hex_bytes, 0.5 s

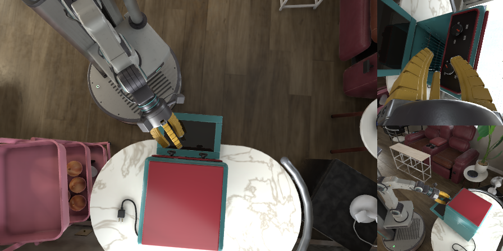R -48 859 34, 46 55 -69, 38 -83 -41, 45. Camera 1832, -1 99 10, 100 1 0

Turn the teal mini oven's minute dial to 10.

7F57F57F68247F37C991B
